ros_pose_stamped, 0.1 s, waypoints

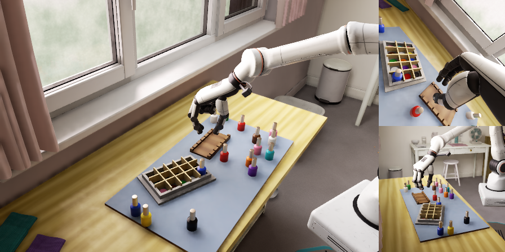R 581 291 124, -1 1 -100, 72 69 0, 34, tips 21 39 177, 34 94 178, 8 94 178, -14 56 93, -31 56 84. Camera -210 923 782, 69 -48 -54, -55 -83 3
pose: {position: {x: 0.5814, y: 0.2914, z: 0.1239}, orientation: {x: -0.394, y: -0.919, z: -0.002, w: 0.006}}
gripper: {position: 0.0337}
thumb: {thumb_x: 0.0210, thumb_y: 0.0388, thumb_z: 0.1768}
index: {index_x: 0.0337, index_y: 0.0936, index_z: 0.1777}
middle: {middle_x: 0.0085, middle_y: 0.0939, middle_z: 0.1780}
ring: {ring_x: -0.0138, ring_y: 0.0561, ring_z: 0.0926}
little: {little_x: -0.0305, little_y: 0.0562, little_z: 0.0836}

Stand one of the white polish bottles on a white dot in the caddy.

pose: {position: {x: 0.6176, y: 0.2553, z: 0.1239}, orientation: {x: -0.394, y: -0.919, z: 0.000, w: -0.002}}
gripper: {position: 0.0338}
thumb: {thumb_x: 0.0209, thumb_y: 0.0381, thumb_z: 0.1768}
index: {index_x: 0.0336, index_y: 0.0937, index_z: 0.1777}
middle: {middle_x: 0.0085, middle_y: 0.0940, middle_z: 0.1779}
ring: {ring_x: -0.0138, ring_y: 0.0570, ring_z: 0.0937}
little: {little_x: -0.0296, little_y: 0.0552, little_z: 0.0842}
